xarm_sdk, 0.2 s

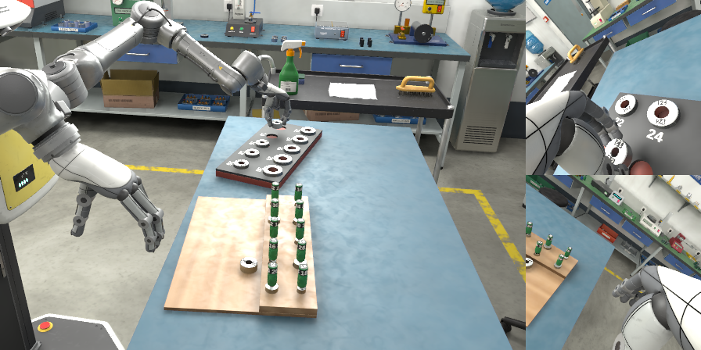R 495 -354 262, 0 0 -100, 100 0 0, 104, tips 9 -10 133, 25 112 135, 7 113 135, -11 113 131. L 624 637 76, 3 2 -100, -75 -66 -3, 31, tips 14 -26 134, 26 -73 136, 6 -74 135, -11 -47 60. Base. Camera 795 -954 694, -12 88 -46, 99 15 3
right.set_servo_cartesian([494.5, -353.6, 262.0, -179.9, 0.0, 90.0])
right.set_gripper_position(850)
right.move_thumb(8.8, -10.0, 133.1)
right.move_index(24.9, 112.3, 134.9)
right.move_middle(6.5, 112.7, 135.3)
right.move_ring(-11.4, 113.1, 131.3)
left.set_servo_cartesian([623.6, 637.2, 76.4, -178.2, -0.1, -48.3])
left.set_gripper_position(255)
left.move_thumb(14.5, -25.9, 134.3)
left.move_index(25.8, -73.0, 135.7)
left.move_middle(6.3, -73.5, 135.0)
left.move_ring(-10.7, -46.7, 60.0)
base.move(0.0, 0.0, 0.0)

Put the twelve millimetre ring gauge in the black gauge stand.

right.set_servo_cartesian([494.6, -353.5, 261.9, -179.8, -0.1, 90.0])
left.set_servo_cartesian([628.6, 684.0, 77.0, -177.7, 0.1, -44.9])
left.set_gripper_position(135)
left.move_thumb(14.5, -36.3, 131.8)
left.move_index(25.0, -67.8, 134.5)
left.move_middle(7.1, -68.9, 133.6)
left.move_ring(-10.6, -46.7, 60.0)
base.move(0.0, 0.1, 0.0)
